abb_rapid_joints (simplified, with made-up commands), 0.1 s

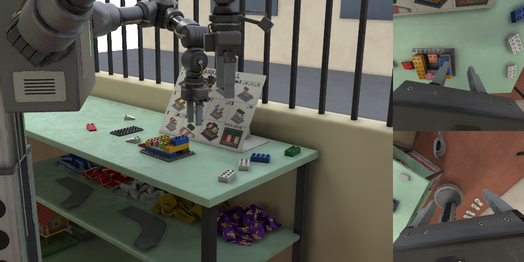R joints 132 40 -116 117 -78 29 163, 458 -292 364, 0 0 -100, 0 -100 0, 110. L joints 96 47 -112 117 -72 -4 5, 447 313 131, 0 -1 -100, 44 -90 1, 44. Torso joints 766. Base. Camera 302 -1313 560, 9 96 -27, 100 -9 0
T_ROB_R: MoveAbsJ [132.1,40.1,-116.2,117.1,-78.1,28.9,162.7], v10, fine, tool0;
T_ROB_R: g_MoveTo 110.0;
T_ROB_L: MoveAbsJ [96.0,46.6,-111.9,117.4,-72.1,-4.1,5.3], v10, fine, tool0;
T_ROB_L: g_MoveTo 44.0;
Set_torso [765.7];
Set_base [0.0,0.0,0.0];

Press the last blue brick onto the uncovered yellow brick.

T_ROB_R: MoveAbsJ [132.2,40.1,-116.2,117.1,-78.1,29.0,162.7], v20, fine, tool0;
T_ROB_L: MoveAbsJ [95.1,40.4,-112.9,105.8,-70.1,-1.5,-12.6], v500, fine, tool0;
